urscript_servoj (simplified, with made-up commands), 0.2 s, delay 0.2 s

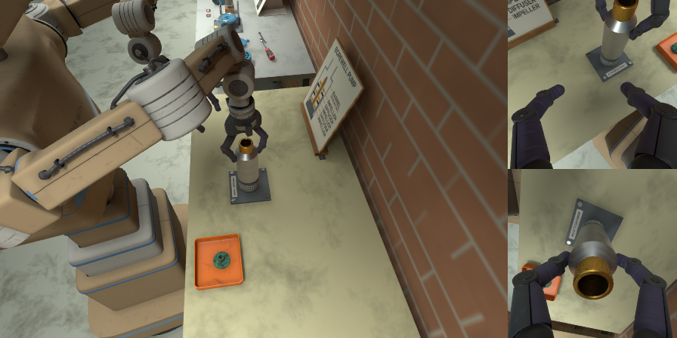R joints 113 -2 -114 69 -75 26 154, 456 -94 843, 0 -2 -100, 99 10 0, 54, tips 0 -35 145, 0 36 146. L joints 102 22 -90 132 -71 -29 -114, 389 44 878, 48 -43 -76, -67 -75 1, 76, tips 0 47 145, 0 -46 146. Torso joints 379. Base. Camera 330 -599 1443, 17 59 -79, 95 -31 -3
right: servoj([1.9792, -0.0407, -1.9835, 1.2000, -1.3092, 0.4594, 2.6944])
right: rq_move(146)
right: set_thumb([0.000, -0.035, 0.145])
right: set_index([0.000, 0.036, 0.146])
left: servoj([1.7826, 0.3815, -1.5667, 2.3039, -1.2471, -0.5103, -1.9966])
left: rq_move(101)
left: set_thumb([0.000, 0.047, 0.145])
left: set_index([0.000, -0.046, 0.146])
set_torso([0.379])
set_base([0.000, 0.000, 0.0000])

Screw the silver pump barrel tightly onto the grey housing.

right: servoj([1.9922, -0.0457, -2.0059, 1.2036, -1.2881, 0.4786, 2.5681])
right: rq_move(127)
right: set_thumb([0.000, -0.042, 0.146])
right: set_index([0.000, 0.042, 0.146])
set_base([0.000, 0.000, -0.0003])
